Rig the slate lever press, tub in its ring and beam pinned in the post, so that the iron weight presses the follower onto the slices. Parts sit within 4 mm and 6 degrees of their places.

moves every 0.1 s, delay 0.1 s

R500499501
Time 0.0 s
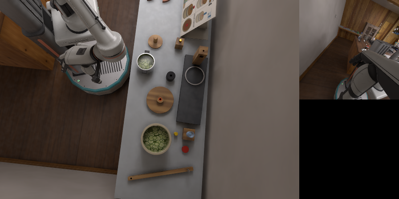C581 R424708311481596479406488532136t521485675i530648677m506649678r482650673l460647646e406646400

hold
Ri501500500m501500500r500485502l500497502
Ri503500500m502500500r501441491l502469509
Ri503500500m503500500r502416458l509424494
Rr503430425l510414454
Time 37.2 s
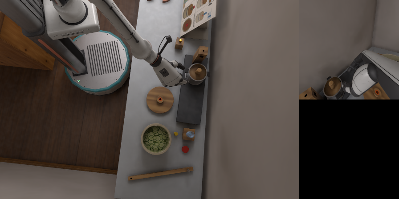C581 R548739324560576525539500408024t521535676i522599678m509562605r486557594l470555585e429632389

hold
hold
hold
hold
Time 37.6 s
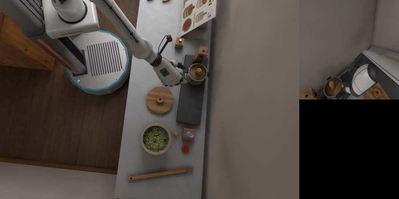C581 R549739324560576525539500408024t521535676i522599678m509562605r486557594l470555585e429631388

B500499500
B499494500
B496486500
B494477500
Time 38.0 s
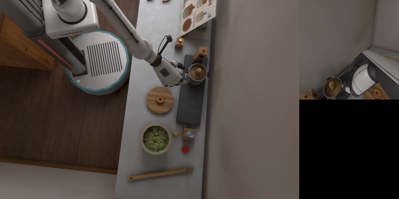C581 R549738322560576525539500408024t521535676i522599678m509562605r486557594l470555585e429631386

B492469500
R499499499 B491462500
B489456500
B488450500
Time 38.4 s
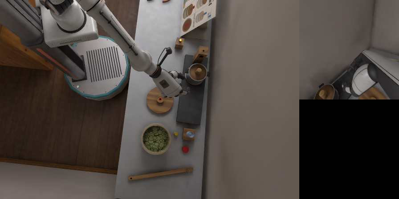C581 R548738305560576525539500408024t521535676i522599678m509562605r486557594l470555585e429631369

B486445500
B485441500
B485437500
B484435500
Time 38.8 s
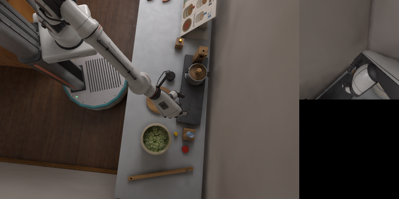C581 R547738281560576525539500408024t521535676i522599678m509562605r486557594l470555585e428631349

B483432501
B483432501
B484433500
B484435500
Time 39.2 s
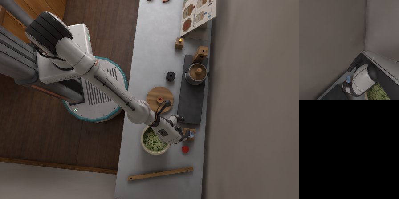C581 R547738251560576526539500408024t521535676i522599678m509562605r486557594l470555585e427631319

B485439500
B485442500
B486446500
B488451500
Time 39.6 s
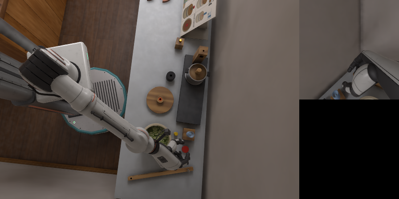C581 R546739220560576526539500408024t521535676i522599678m509562605r486557594l470555585e427630285

B490458500
B491464500
B493472500
B495481500
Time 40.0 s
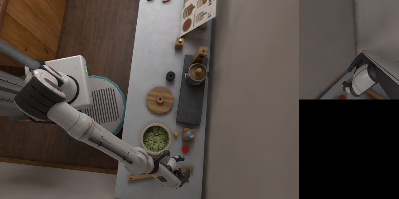C581 R546739204560576526539500408024t521535676i522599678m509562605r486557594l470555585e426630268

B497489500
hold
hold
R490497495499499502500
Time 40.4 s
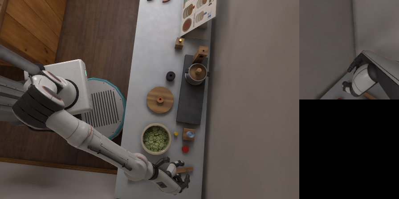C581 R546738201560576526539500408024t521535676i522599678m509562605r486557594l470555585e426630265

R480498487498498505500
R471506481497499506500
R466517480498499505500
R466526483499500502500
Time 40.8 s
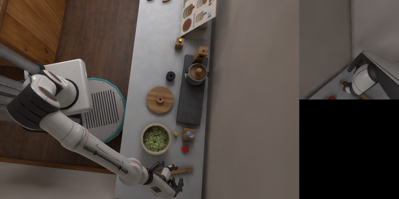C581 R534742194554581524541500409024t521535676i522599678m509562605r486557594l470555585e423630263

R467531485500502500500
R469535486500504499500
R471537488500505499500
R474539490500507499500
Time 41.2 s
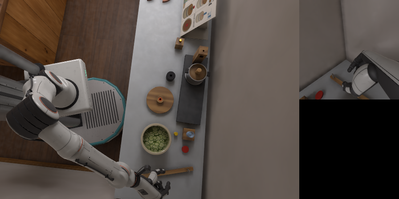C581 R522755188555580523538500407024t521535676i522599678m509562605r486557594l470555585e422632258

R477540491500509500500
R481541493499510502500
R486541495499511503500
R495536498499510503500
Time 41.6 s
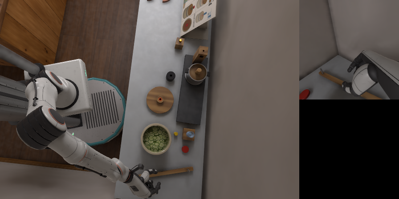C581 R513773184557581515526500403024t521535676i522599678m509562605r486557594l470555585e425638251

R504531501499508503500
R511526503499505503500
R513521504
R510511503
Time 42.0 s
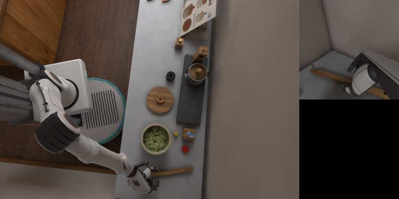C581 R516788184555583509516500401024t521535676i522599678m509562605r486557594l470555585e435648247

hold
hold
hold
R500499501
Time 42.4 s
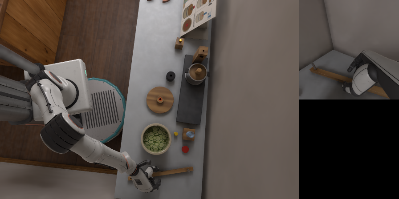C581 R517789184555583509516500401024t521535676i522599678m509562605r486557594l470555585e436648247

hold
R500499500
hold
R500499500
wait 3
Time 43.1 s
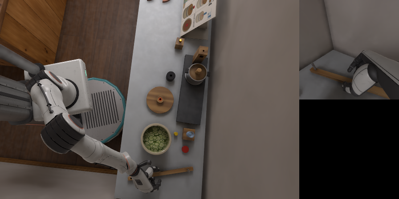C581 R517789183555583509516500401024t521535676i522599678m509562605r486557594l470555585e436649247

R505508503t500503500i500496500
R510517504499500499500
R510518504
R507511502t499502501i499496500
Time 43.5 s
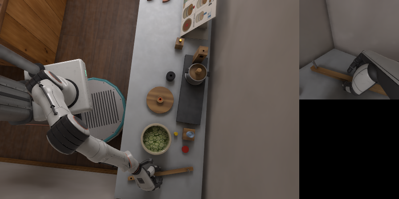C581 R520794184555583509516499401020t522537676i522596678m509562605r486557594l470555585e439652246

R503505501t499502501i499496500
Rt500503500
Rt500503499i500497499
R500498501t501508498i501492498m500500497r500501497l500501498
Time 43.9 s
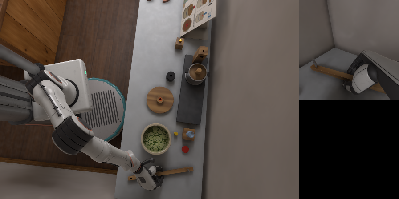C581 R521796184555583508516499401016t521540677i521592678m509562605r486557594l470555585e441655245

Rt500504500i500496500m500500501r499500500l500501500
Rt500502501m500500501r500500501l500500501
Rt500500501i500499501
Rt500503500i500496500
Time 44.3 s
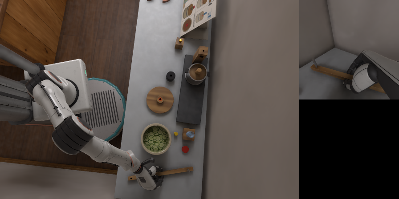C581 R522796184555583508516499401009t521544676i522588678m509561605r486557594l470556585e441655245

Rt500505500
Ri501496500
Rt500502499i500498499
Rt501509497i502490497m500500497r500500497l501500497
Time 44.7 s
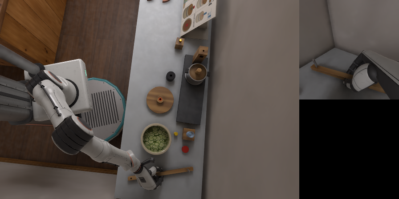C581 R522796184555583508516499401005t522547677i522585678m509562605r486557594l470555585e441655245

Rt501516494i502483494m500499495r500500496l501500496
Rt502519494i503482494r500500496
Ri503482494m500500495r500500496l501501496
Rm500500495r500500496
Rr500500496l501501496
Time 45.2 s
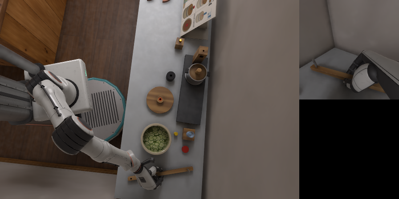C581 R522796184555583508516499401003t522548676i523583678m509561600r486557589l470556580e441655245

Rm500500496r499501496l500501497
Rm500500496r499501496l500501497
Rm500500496r500501496l500501497
Rm500500496r500501497l500501497
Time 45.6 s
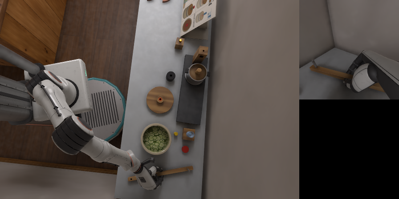C581 R522796185555583508516499401003t522548676i523583678m509562595r486557584l470557576e441655245

R498498500
Rm500501497r499502498l500501498
hold
Rm500502498r499502499l500501499
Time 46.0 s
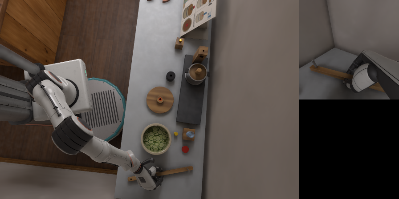C581 R521796184555583508516499401004t522548676i523583678m509562590r486559580l469559572e441655245

hold
R499493501
R499481501
R498471501500503500500
R496466502501509499500
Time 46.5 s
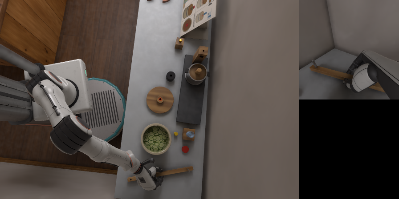C581 R521791184556583508515499401005t522548676i523583678m509564589r485560580l469560572e439650248

R493467502501513497500
R489468502500515495500
R486471503500517494500
R483475503499517494500
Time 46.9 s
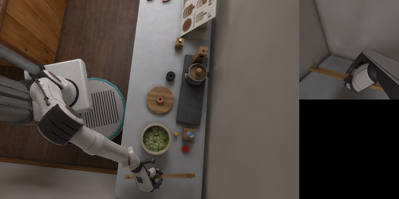C581 R518777184561579497495499400005t522548676i523583678m509564589r485560580l469560572e435640257

R480477504499517494500
R478480504499517495500
R476482506499517496500
R474484507499517497500
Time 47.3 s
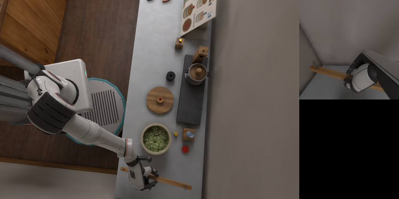C581 R509767185564574479469500405004t522548676i523583678m509564589r485560580l469560572e431634264

R472485509499517498500
R470488512499518499500
R470492516499519500500
R471495519500518501500
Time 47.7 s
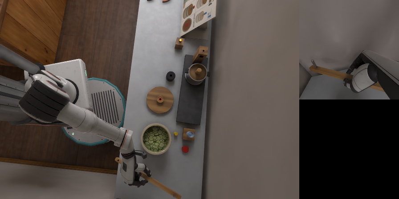C581 R499761188560571464449500414004t521548676i523583678m509564589r485560580l469560572e429630270

R472498523501518502500
R473502527502518503500
R476506531503517504500
R478509535504517504500
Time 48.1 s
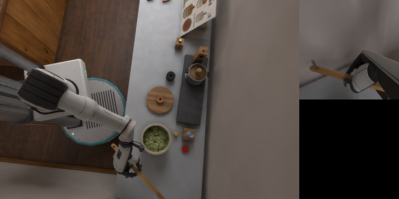C581 R486760197547573450427499431004t521548676i523583678m509564589r485560580l469560572e429628277

R480514538505518504500
R483518540505517503500
R485524538505516503500
R486531537506517503500t504519495r500501499
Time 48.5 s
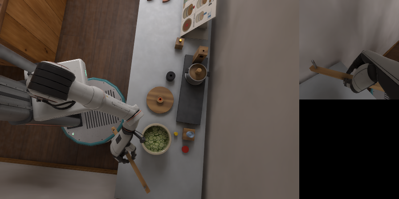C581 R476766212530578444412499452004t521548676i523583678m509564589r485560580l469560572e435630283

R490538532506516502500
R493543525505514502500
R495542516503511501500
R497535508502508500500
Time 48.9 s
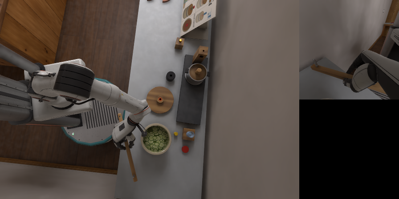C581 R471782226514582444403499474004t523548676i523584678m509564589r486561579l469560572e448640284

R498523504502504500500
R499510501
R499501501501500500500
hold
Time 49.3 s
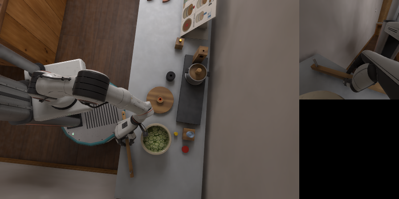C581 R471793229509583445402499482004t523548677i523584678m509564589r486561579l469560572e455649283

hold
R499500500
R499502500
R500504500501499499500
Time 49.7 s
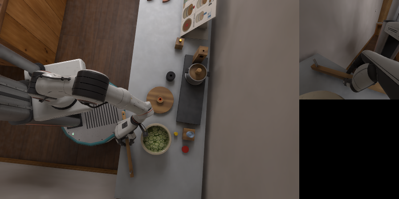C581 R471793229509583445402499482004t523548677i523584678m509564589r486561579l469560572e455649283

R500504500
R499503500500499500500
R499503500
R500503501
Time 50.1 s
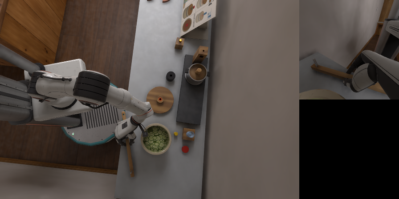C581 R471795229510583446402500481004t523548677i523584678m509564589r486561579l469560572e456650283

R499504501
hold
R499499500
Rt501518494
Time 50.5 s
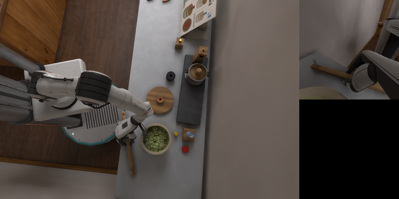C581 R471796229510583445402499480004t523548677i523584678m509564589r486561579l469560572e457651283

hold
hold
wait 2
Rt502517494i502483494
R499500499t501508498i501492498
